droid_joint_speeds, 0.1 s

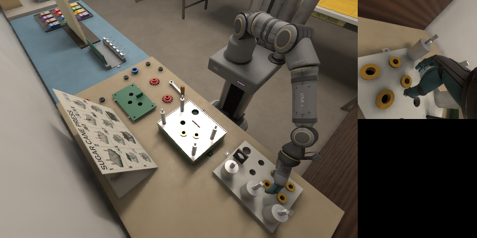R joints -62 66 -13 61 -28 29 67, 458 467 68, 0 0 -100, 97 26 0, 59, tips 12 3 105, 18 75 106, 4 75 105. Torso joints 576. Base. Camera 805 325 718, -38 -40 -83, -72 70 -1

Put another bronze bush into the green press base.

[-0.01, 0.17, -0.03, -0.09, 0.00, -0.06, 0.07, 0.37, 0.000, 0.000, 0.000, 0.000, 0.000, 0.000, 0.000, 0.000, 0.000, 0.000, 0.000, 0.000, 0.00]
